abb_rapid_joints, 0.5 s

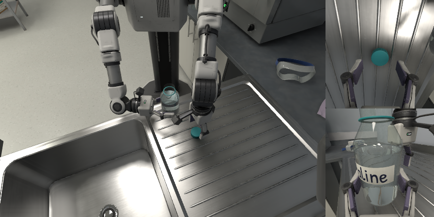R joints 99 -18 60 104 -83 38, 639 140 89, -3 100 0, 100 3 0, 70. L joints 116 -1 59 1 -56 120, 705 242 53, 0 0 -100, -87 -50 0, 72. Torso joints 672. Camera 1077 194 685, -58 -13 -81, -13 99 -6
T_ROB_R: MoveAbsJ [99.3,-17.7,60.2,104.3,-82.6,37.8], vmax, fine, tool0;
T_ROB_R: g_MoveTo 70.2;
T_ROB_L: MoveAbsJ [115.5,-0.6,59.2,0.6,-56.1,120.0], vmax, fine, tool0;
T_ROB_L: g_MoveTo 71.9;
Set_torso [672.4];

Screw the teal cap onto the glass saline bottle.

T_ROB_R: MoveAbsJ [99.5,-17.8,60.4,104.3,-82.7,37.7], vmax, fine, tool0;
T_ROB_R: g_MoveTo 60.2;
T_ROB_L: MoveAbsJ [112.2,-0.6,58.9,0.6,-52.8,120.0], vmax, fine, tool0;
